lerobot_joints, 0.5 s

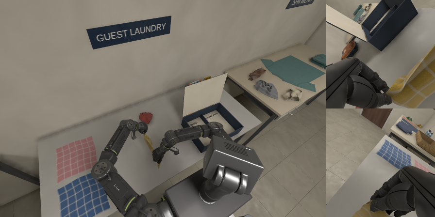R joints 57 31 -77 118 76 -63 -5, 342 36 171, -16 -1 -99, 3 100 -2, 0, tips 13 33 106, 20 43 106, 3 42 106, -11 38 102, -23 40 92. L joints 73 27 -82 72 103 -56 -55, 580 37 175, 9 -3 -100, -3 100 -3, 0, tips 13 -31 106, 19 -42 105, 3 -42 107, -10 -38 102, -24 -40 92. Torso joints 800. Base. Camera 51 213 1116, 54 -33 -77, -47 -88 5
{"right_j1.pos": 57.4, "right_j2.pos": 30.8, "right_j3.pos": -76.8, "right_j4.pos": 117.7, "right_j5.pos": 75.7, "right_j6.pos": -63.4, "right_j7.pos": -5.3, "right_grip.pos": 0, "right_thumb_x.pos": 13.3, "right_thumb_y.pos": 32.8, "right_thumb_z.pos": 106.1, "right_index_x.pos": 19.7, "right_index_y.pos": 42.7, "right_index_z.pos": 105.7, "right_middle_x.pos": 2.6, "right_middle_y.pos": 41.6, "right_middle_z.pos": 106.1, "right_ring_x.pos": -10.7, "right_ring_y.pos": 38.1, "right_ring_z.pos": 102.1, "right_little_x.pos": -23.0, "right_little_y.pos": 40.3, "right_little_z.pos": 92.0, "left_j1.pos": 72.8, "left_j2.pos": 26.8, "left_j3.pos": -81.6, "left_j4.pos": 72.1, "left_j5.pos": 102.6, "left_j6.pos": -56.2, "left_j7.pos": -54.9, "left_grip.pos": 0, "left_thumb_x.pos": 13.1, "left_thumb_y.pos": -30.8, "left_thumb_z.pos": 105.8, "left_index_x.pos": 19.4, "left_index_y.pos": -42.2, "left_index_z.pos": 105.4, "left_middle_x.pos": 2.8, "left_middle_y.pos": -41.8, "left_middle_z.pos": 106.5, "left_ring_x.pos": -10.1, "left_ring_y.pos": -38.4, "left_ring_z.pos": 102.2, "left_little_x.pos": -23.6, "left_little_y.pos": -40.2, "left_little_z.pos": 91.9, "t1.pos": 800.5, "forward.pos": 0.0, "left.pos": 0.0, "turn_left.pos": 0.0}

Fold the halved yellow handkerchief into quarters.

{"right_j1.pos": 54.8, "right_j2.pos": 38.8, "right_j3.pos": -77.2, "right_j4.pos": 120.2, "right_j5.pos": 76.1, "right_j6.pos": -62.1, "right_j7.pos": -11.6, "right_grip.pos": 0, "right_thumb_x.pos": 13.6, "right_thumb_y.pos": 51.7, "right_thumb_z.pos": 100.5, "right_index_x.pos": 17.0, "right_index_y.pos": 32.4, "right_index_z.pos": 101.9, "right_middle_x.pos": 3.5, "right_middle_y.pos": 36.4, "right_middle_z.pos": 103.6, "right_ring_x.pos": -10.7, "right_ring_y.pos": 38.0, "right_ring_z.pos": 102.1, "right_little_x.pos": -23.0, "right_little_y.pos": 40.2, "right_little_z.pos": 92.0, "left_j1.pos": 69.7, "left_j2.pos": 21.7, "left_j3.pos": -82.0, "left_j4.pos": 70.3, "left_j5.pos": 98.7, "left_j6.pos": -48.9, "left_j7.pos": -52.2, "left_grip.pos": 0, "left_thumb_x.pos": 13.4, "left_thumb_y.pos": -47.4, "left_thumb_z.pos": 100.0, "left_index_x.pos": 17.3, "left_index_y.pos": -33.5, "left_index_z.pos": 101.6, "left_middle_x.pos": 3.6, "left_middle_y.pos": -36.0, "left_middle_z.pos": 103.5, "left_ring_x.pos": -10.1, "left_ring_y.pos": -39.1, "left_ring_z.pos": 102.2, "left_little_x.pos": -23.5, "left_little_y.pos": -40.9, "left_little_z.pos": 91.9, "t1.pos": 800.4, "forward.pos": 0.0, "left.pos": 0.0, "turn_left.pos": 0.0}
